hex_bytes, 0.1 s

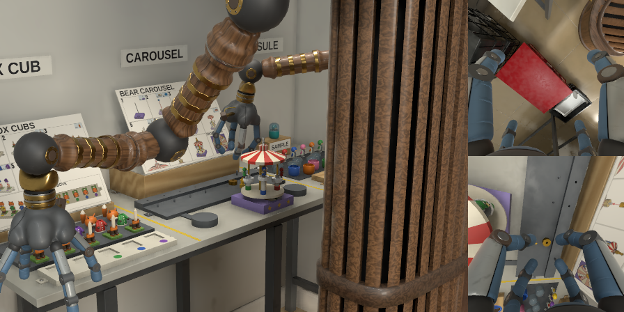R 1 537 2125, -19 97 12, -18 -16 97, 58, tips 0 -39 179, 39 0 179, 0 39 179, -39 0 179. L -372 587 1178, 0 100 0, 76 0 65, 195, tips 0 110 179, 110 0 179, 0 -110 179, -110 0 179. Base. Camera 1487, 0 25 97, 100 0 0

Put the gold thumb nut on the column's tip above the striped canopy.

7AB8678C87A88048BBB45800800800800800800800800800800800800800800800800800800000800800800800800800800800800800800800800800800
